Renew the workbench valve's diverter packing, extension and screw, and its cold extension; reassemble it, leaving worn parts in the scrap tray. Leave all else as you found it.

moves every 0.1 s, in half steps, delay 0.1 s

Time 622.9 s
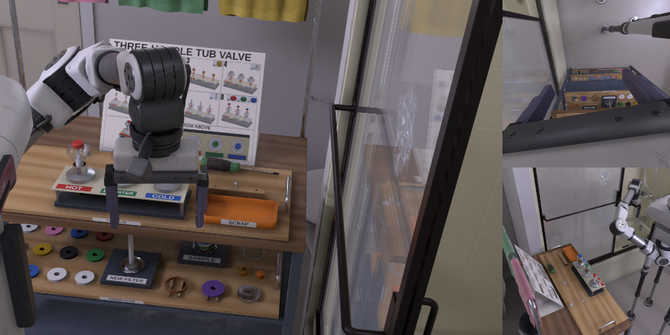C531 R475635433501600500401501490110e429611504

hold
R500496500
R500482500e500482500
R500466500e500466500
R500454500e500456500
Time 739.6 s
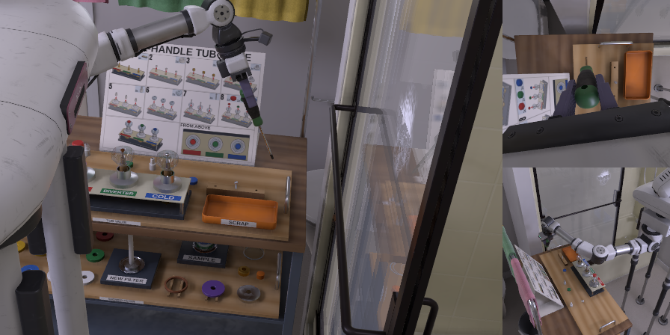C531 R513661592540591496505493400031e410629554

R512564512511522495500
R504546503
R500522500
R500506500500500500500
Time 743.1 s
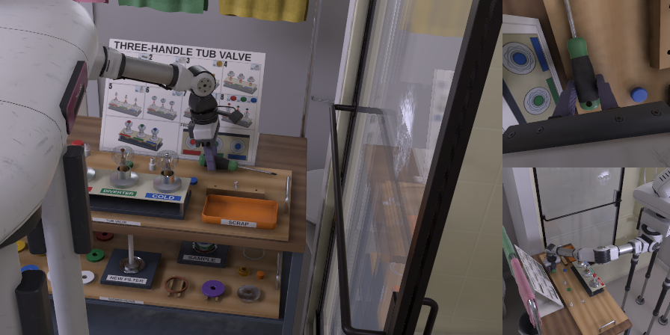C531 R489709596518598498490500400032e403624555

R498502501
hold
R500502500501500502517
hold
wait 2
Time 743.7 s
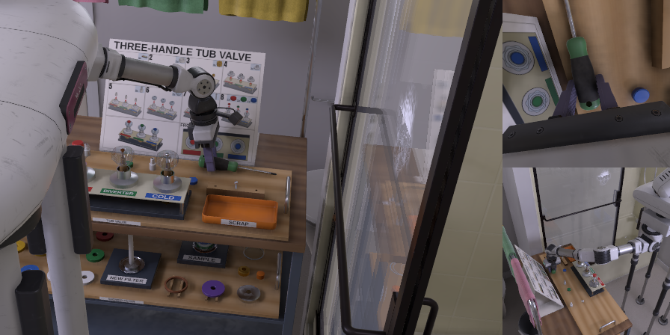C531 R489709597518598498490500400031e403624555

hold
hold
R500498500
hold
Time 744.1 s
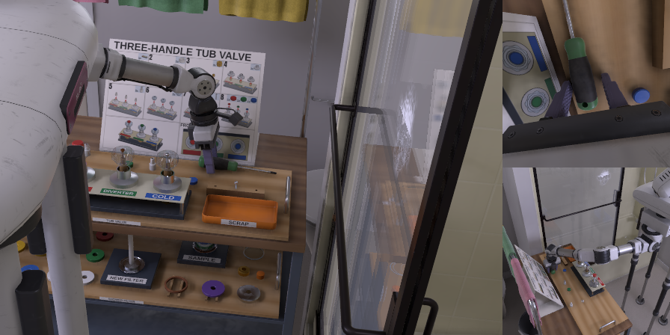C531 R489709597517598498490500400048e403624555

hold
hold
R500474500
R500444500
R499416498
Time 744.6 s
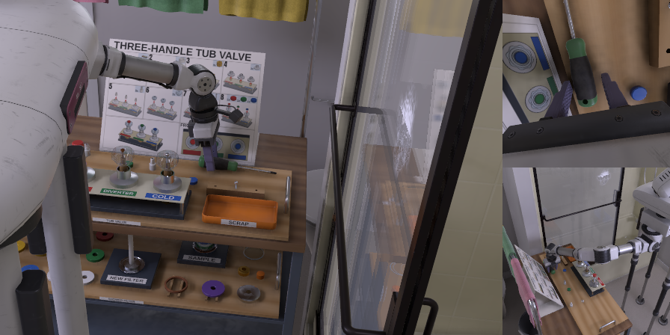C531 R489705597517598498490500400048e403623555

R498402496e493444490
R492396493e487438486
R480400483499500503497
R460416464500500504500e453450485
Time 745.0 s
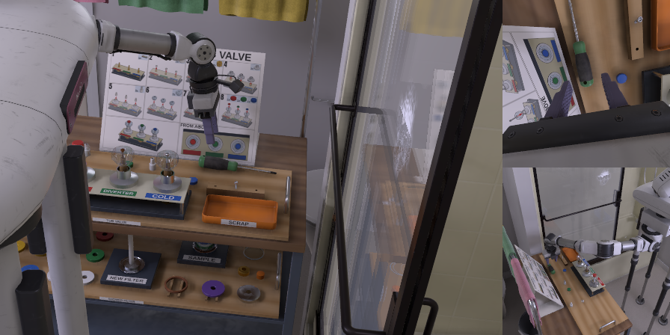C531 R488684596517599499490500400048e400612553

R440436447499500507500e427470487
R424462437499500507500e412492490
R419480431500500509497e409502487
R417490427498500510500e412510485
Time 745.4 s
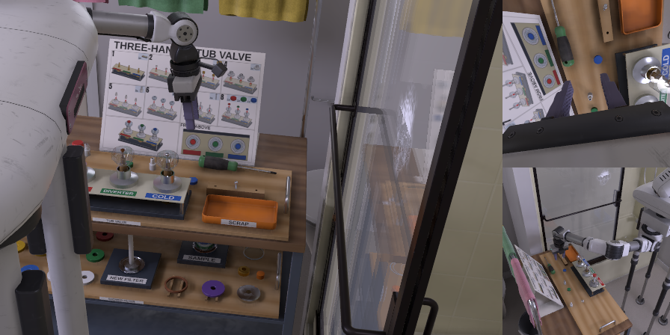C531 R472672582512599500491501400043e381604549

R417492427498500510497e417506481
R415494428500500509500e418514478
R415494428500500509497e421508472
R419494431498500510500e430494466
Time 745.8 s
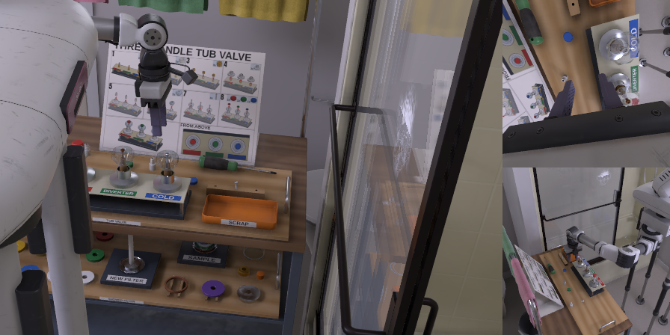C531 R456670569506600500491501400037e367606545

R424494432498500510497e437484462
R440496445499500507500e447504473
R457498463500500504497e463524487
R478502482e480524496
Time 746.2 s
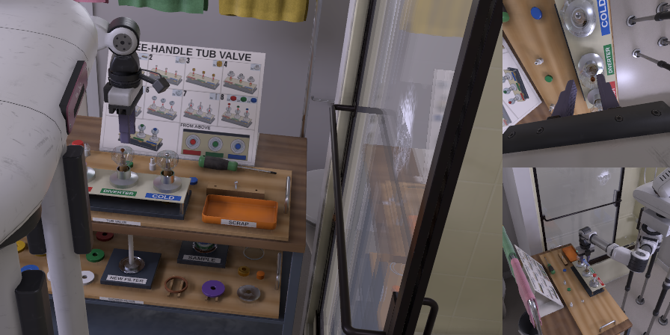C531 R441668556501600501491501400031e353605538

R493502495498500501497
hold
R502500499498500501497
hold
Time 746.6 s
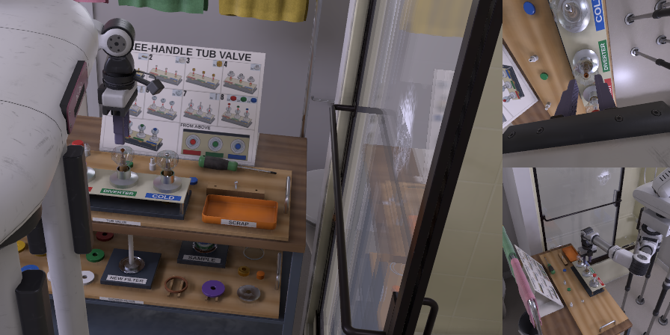C531 R440668555500600500490500400025e350608538

R500500500500500500497
hold
hold
R499518503
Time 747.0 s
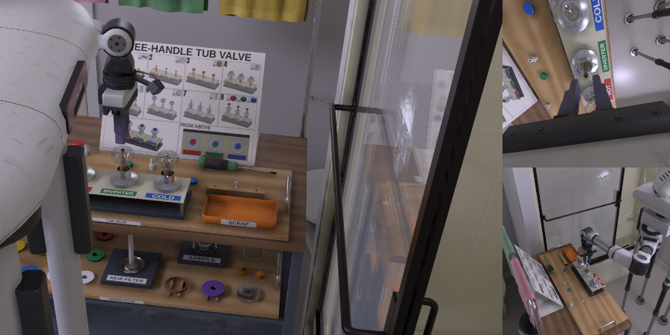C531 R440668555500600500490500400022e350608538

R499536503
R498536501
R499524498
R500512500
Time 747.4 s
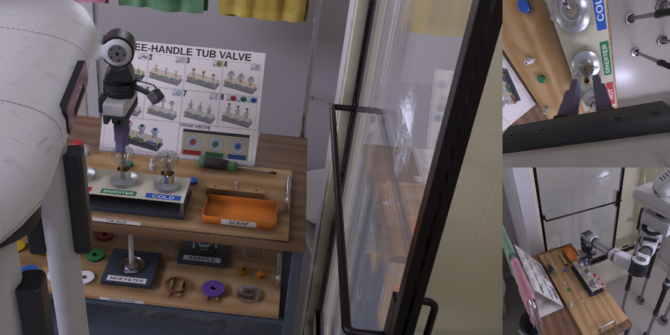C531 R439675555500600500490500400022e350611539

hold
R500502500
hold
hold
R500502500500500500496
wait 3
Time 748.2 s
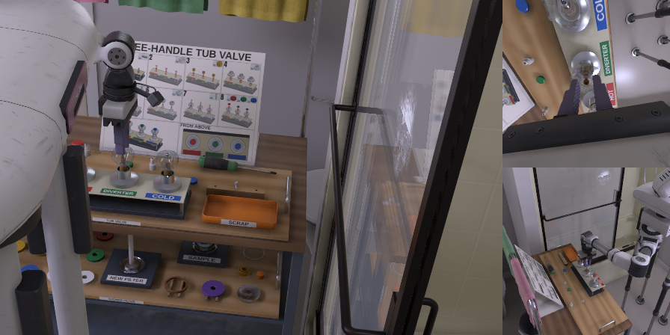C531 R439675555500600500490500400022e350611539

hold
R500502500500500500496
hold
R501502497498500501496
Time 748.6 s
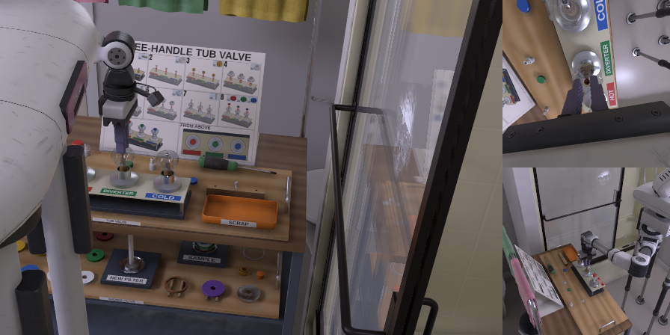C531 R440675555500600500491501400014e350611539

hold
R500502500500500500497
hold
hold
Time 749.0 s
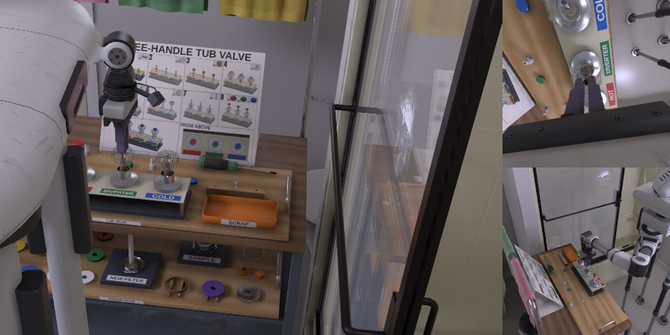C531 R440675555500600500491500400008e350611539

R500502500498492501500
R500500500500478500497
R500500500500452500500
R500498500500424500500
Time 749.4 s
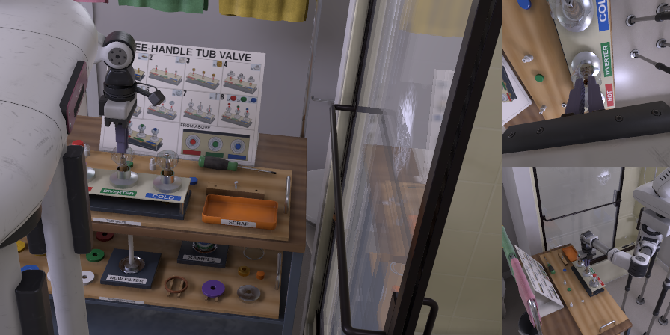C531 R440675555500600500498500400007e350610539

R500498500500408500500
R500498500500404500500e500488496
R500498500500404500500e499510503
R500498500501404502500
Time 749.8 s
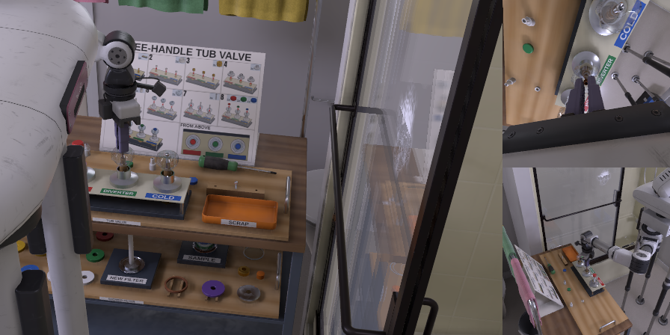C531 R440675555500600500557500418007e351606537

R500498500501426502500
R500498500500464500500
hold
hold
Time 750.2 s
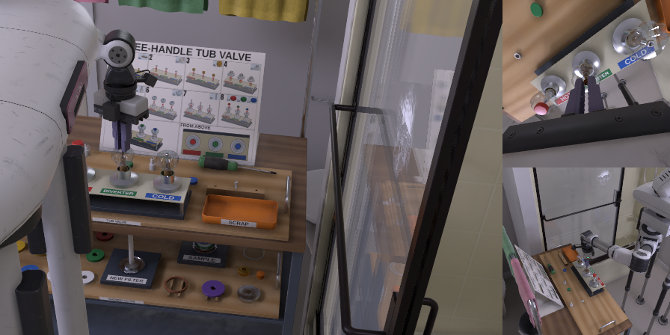C531 R440674555500600500590500457007e351604537

hold
R500480500e499500498
R500460500e496506500
R499450498e495514503
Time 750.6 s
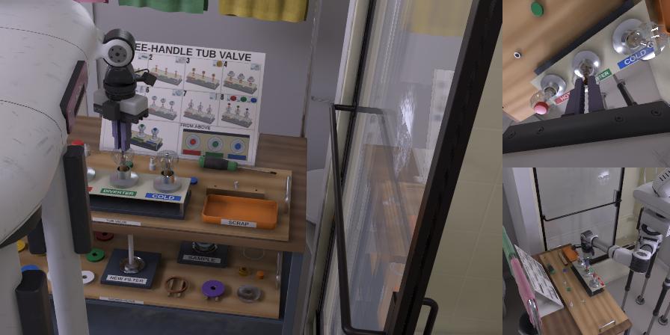C531 R440673555500600500590500457007e351604537

R500448500e498504501
R500448500
R504450498
R529466495
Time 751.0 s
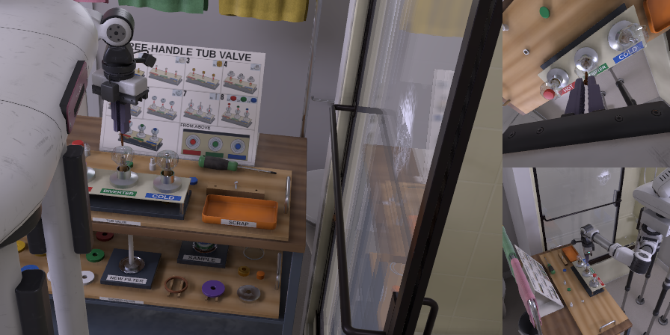C531 R440660555500600500590500457007e351603536

R557484494e551490526
R581504492e570522548
R593516490e584530552
R597520488e593516544
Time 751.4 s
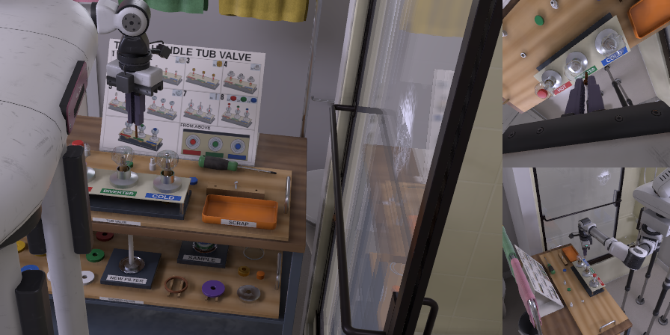C531 R450657554500600500590500457007e360604542

R598520487e594504532
R598520487502500499500e595502525
R598520487e595506520
R599518489
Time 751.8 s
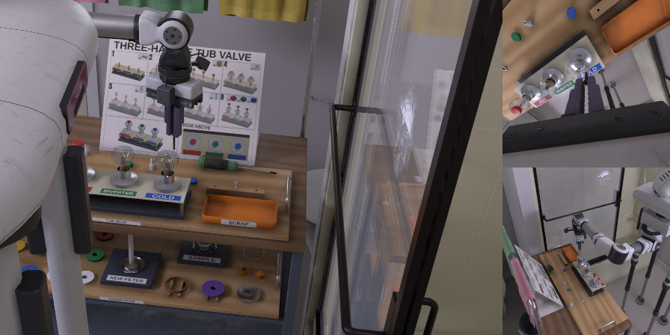C531 R471662551500600500590500457007e381606549

R598518487
R598520487
R598520487
R598522490
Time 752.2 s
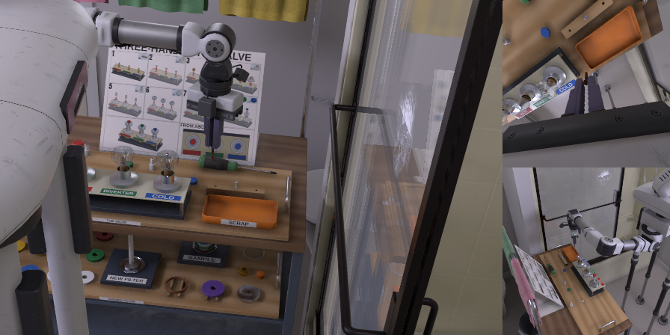C531 R495667547500600500590500457007e407609551

R595528489
R586542489
R574560492
R554576496
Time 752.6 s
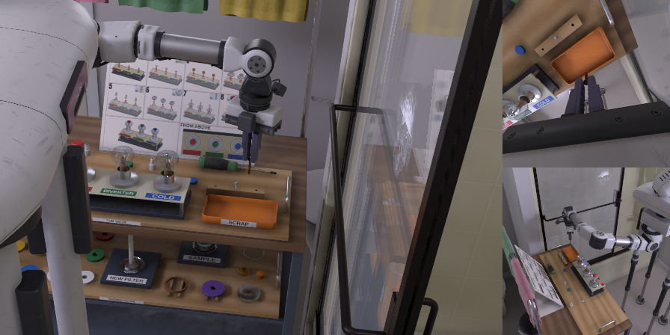C531 R513673545499600500590500457007e422612549

R532580498
R513568498
R504548500
R500524500
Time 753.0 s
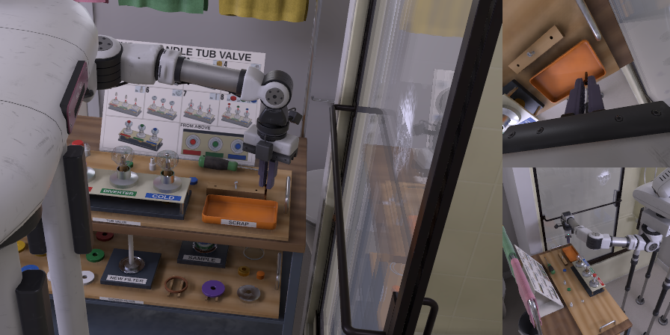C531 R521690544500600500590500457007e431622548

hold
R498500501
hold
hold
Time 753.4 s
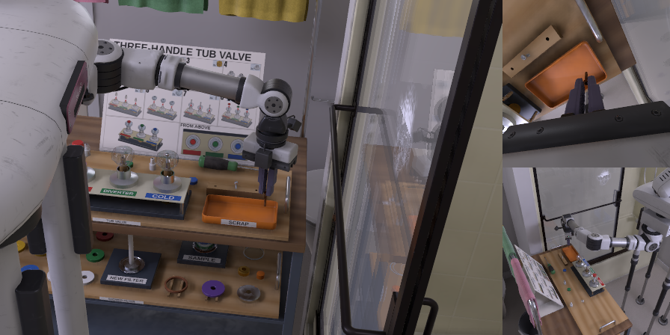C531 R521692544500600500590500457007e431622548

hold
R503520505
R505540511
R504540509
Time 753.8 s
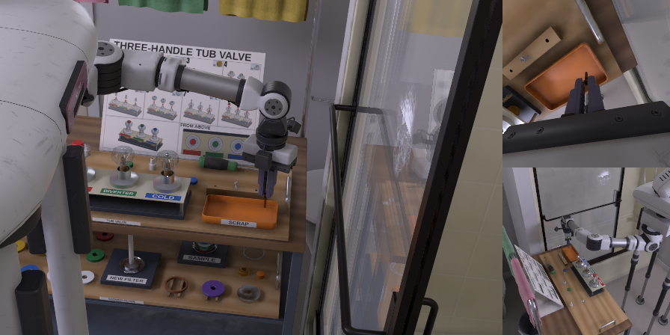C531 R521695544500600500590500457007e431623548

R502528504
R500514500
hold
R500500500
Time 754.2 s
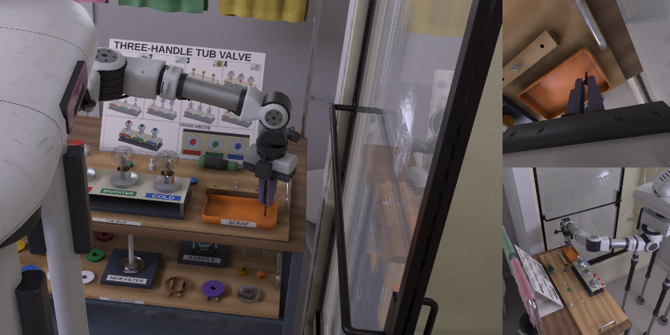C531 R522700545500600500590500457007e432627548

hold
R500500500500500500510
hold
hold
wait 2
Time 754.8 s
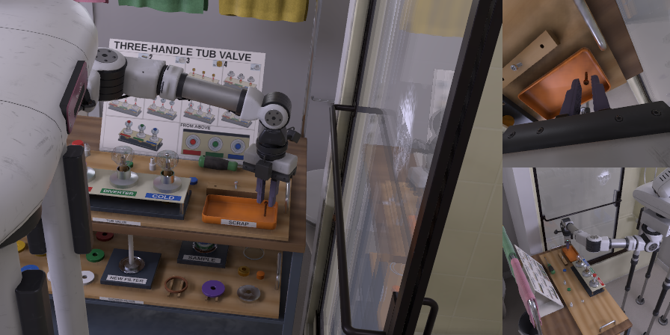C531 R522700545500600500590500457017e432627548

hold
hold
hold
hold
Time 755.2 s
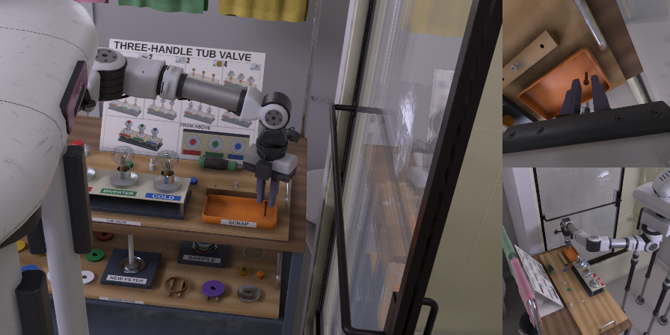C531 R522700545500600500590500457017e432627548

hold
hold
R500474500
R500444500
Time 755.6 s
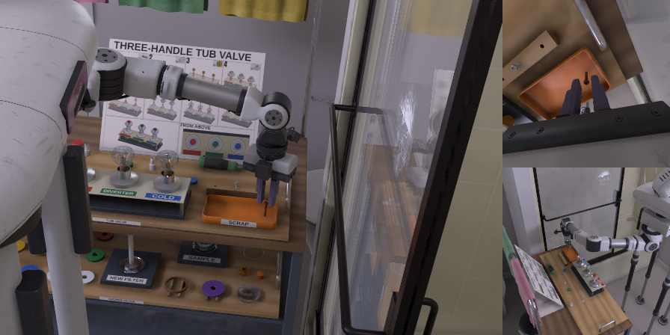C531 R522700545500600500590500457017e432627548

R497416499
R488404499500500500505
R468404502
R443418506500500500512
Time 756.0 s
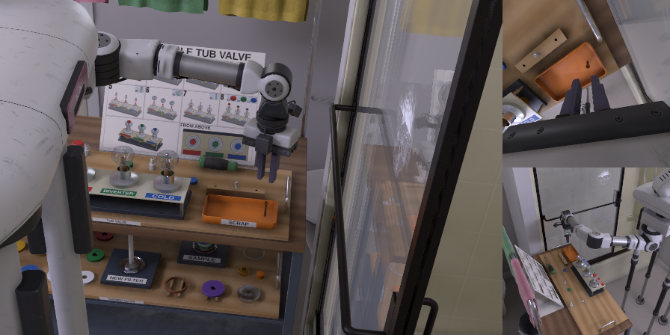C531 R520681545500600500590500457017e430618548

R418446509
R402472510498502501507e404482518
R394488512e396492515
R392496511499502503507e395494509
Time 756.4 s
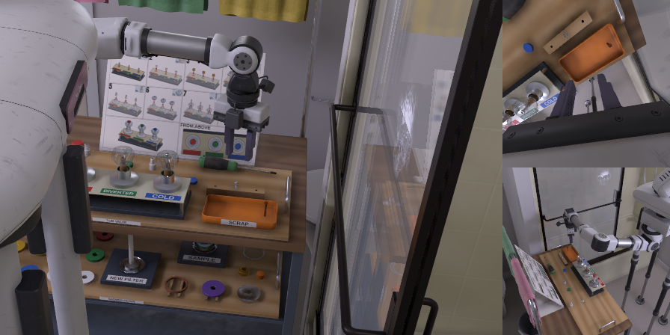C531 R499670548501600500590499456036e408610552

R390498512
R390498512500502500508
R390500512
R392500511498500501507
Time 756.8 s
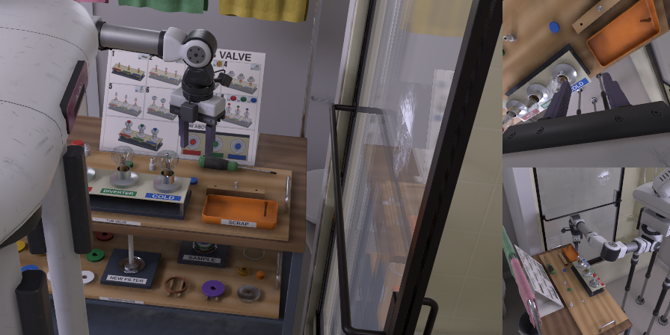C531 R478670550501600501589500455051e390609552

R393500513
R394500512499502503506
R395498509
R400498509500502500503
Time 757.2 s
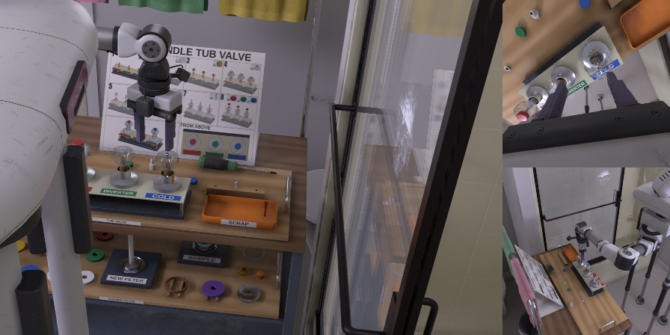C531 R455670553500600500589500454064e367609546

R421498508
R445500507e453514476
R473500504e481506489
Re496500497
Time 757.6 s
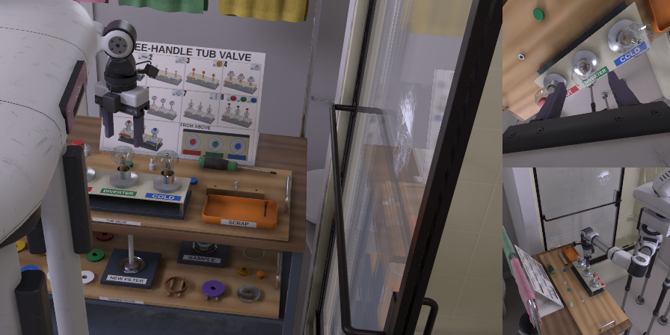C531 R440669555501600500589500454067e350611538

hold
hold
hold
R500516500
R501534497
